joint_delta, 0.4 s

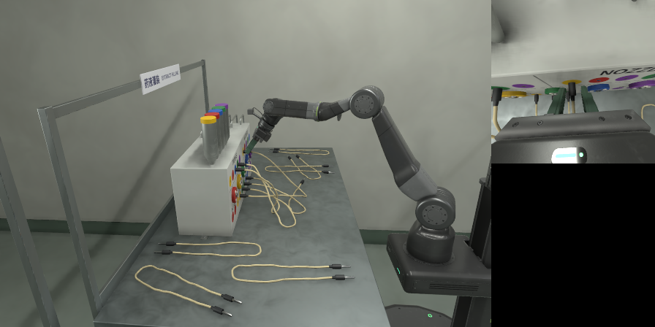R joints 22 42 46 15 58 -26, 740 -291 215, 59 -1 -81, 0 -100 1, 30. Torso joints 341. Base. Camera 547 1106 686, 14 -92 -36, -99 -13 -5

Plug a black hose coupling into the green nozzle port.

R513438564486509516500 B500500500
